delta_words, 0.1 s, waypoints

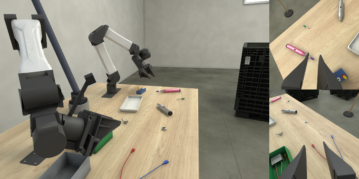R -70 240 472, 73 51 46, 60 -15 -79, 45. L 99 262 1098, 51 70 -50, -86 37 -35, 26. Camera 1194, -1 30 95, 100 3 0

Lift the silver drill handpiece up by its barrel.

R right 15 up 7 away 21 tipnear 8 ccw 13 tipright 7 L right 13 near 9 tipaway 11 cw 12 tipright 3
